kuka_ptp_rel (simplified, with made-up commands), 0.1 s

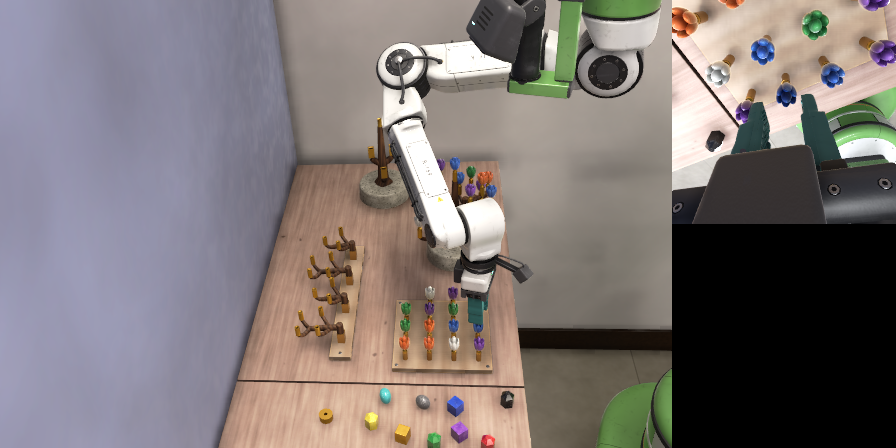R joints -4 88 -128 119 -112 59 -51, 496 248 104, 0 0 -100, 3 -100 0, 31. Torso joints 528. Base. Camera 246 1300 1149, 37 -71 -60, -92 -39 -10

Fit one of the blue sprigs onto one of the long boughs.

PTP_REL {A1 -0.22, A2 -1.41, A3 -1.07, A4 -1.24, A5 -1.40, A6 -0.56, A7 0.09}
